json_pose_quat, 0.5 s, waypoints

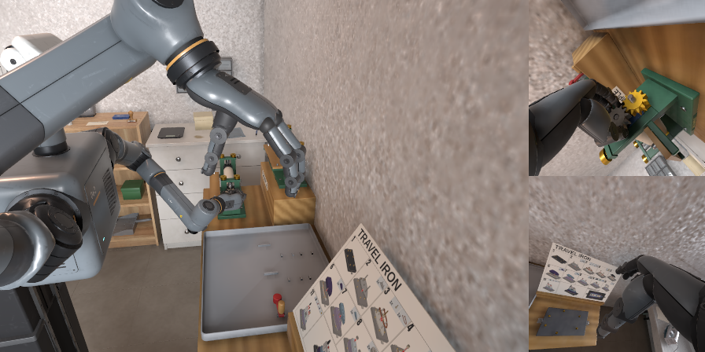R 413 -337 588, 0 1 -100, 91 -42 -1, 96, tips 17 -13 122, 29 106 123, 6 107 125, -18 107 121. L 469 434 123, 8 100 -4, -98 8 18, 35, tips 16 -21 123, 26 -76 125, 6 -70 122, -14 -43 56. Base. Camera 344 -728 775, 20 88 -44, 98 -22 1
{"right": {"position": [0.413, -0.337, 0.588], "rotation": [0.005, -0.844, -0.537, -0.001], "gripper": 0.096, "thumb": [0.017, -0.013, 0.122], "index": [0.029, 0.106, 0.123], "middle": [0.006, 0.107, 0.125], "ring": [-0.018, 0.107, 0.121]}, "left": {"position": [0.469, 0.434, 0.123], "rotation": [0.464, -0.440, 0.571, 0.515], "gripper": 0.035, "thumb": [0.016, -0.021, 0.123], "index": [0.026, -0.076, 0.125], "middle": [0.006, -0.070, 0.122], "ring": [-0.014, -0.043, 0.056]}, "base": [0.000, 0.000, 0.000]}

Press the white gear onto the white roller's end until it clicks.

{"right": {"position": [0.413, -0.330, 0.590], "rotation": [0.002, -0.844, -0.537, 0.000]}, "left": {"position": [0.470, 0.439, 0.123], "rotation": [0.463, -0.441, 0.572, 0.514], "gripper": 0.021, "thumb": [0.021, -0.065, 0.104], "index": [0.024, -0.049, 0.118], "middle": [0.006, -0.051, 0.116], "ring": [-0.013, -0.042, 0.057]}, "base": [0.000, 0.000, 0.001]}
